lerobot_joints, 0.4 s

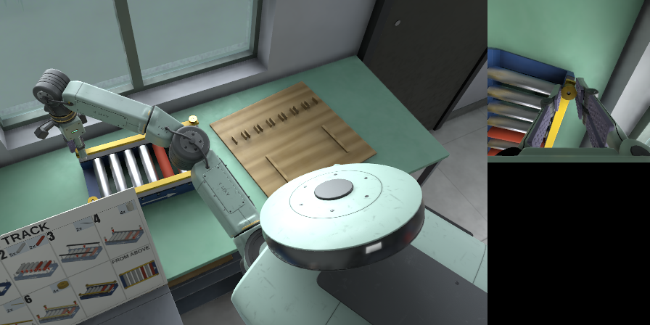R joints 21 109 -86 46 -78 106 -51, 878 44 102, 0 0 -100, 98 -20 0, 24. Torso joints 605. Base. Camera 91 360 1083, 32 -49 -81, -79 -61 5
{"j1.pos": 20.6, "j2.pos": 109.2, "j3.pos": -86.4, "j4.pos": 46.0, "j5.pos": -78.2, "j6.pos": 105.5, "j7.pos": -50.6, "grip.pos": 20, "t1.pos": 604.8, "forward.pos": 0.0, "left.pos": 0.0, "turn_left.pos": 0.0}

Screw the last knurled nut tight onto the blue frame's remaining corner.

{"j1.pos": 20.9, "j2.pos": 110.2, "j3.pos": -88.5, "j4.pos": 46.2, "j5.pos": -75.8, "j6.pos": 104.8, "j7.pos": 2.3, "grip.pos": 12, "t1.pos": 604.7, "forward.pos": -0.1, "left.pos": 0.0, "turn_left.pos": 0.0}
